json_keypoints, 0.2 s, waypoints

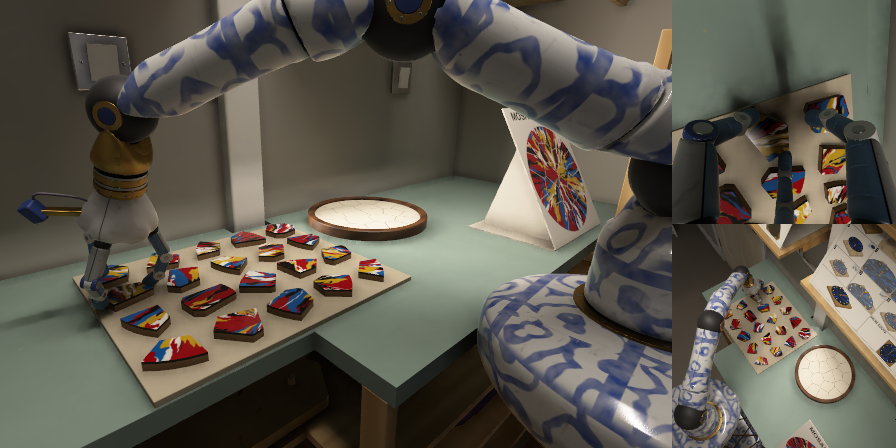R 605 418 33, 30 9 -95, 69 -71 15, 60, tips 0 -39 147, 30 18 146, -34 21 147. Base. Camera 28 541 294, 68 -66 -32, -69 -72 1
{"arm": {"points": [569.3, 407.2, 146.6, 577.9, 446.4, 26.6, 633.0, 389.3, 38.8], "thumb": [0.0, -39.3, 146.6], "index": [30.4, 17.7, 146.0], "middle": [-33.7, 21.1, 146.7]}, "base": [0.0, 0.0, 0.000]}

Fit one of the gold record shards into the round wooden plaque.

{"arm": {"points": [569.3, 407.3, 146.7, 584.0, 440.0, 28.0, 626.8, 395.7, 37.5], "thumb": [0.0, -31.4, 145.6], "index": [25.4, 15.2, 145.1], "middle": [-25.8, 14.2, 144.7]}}
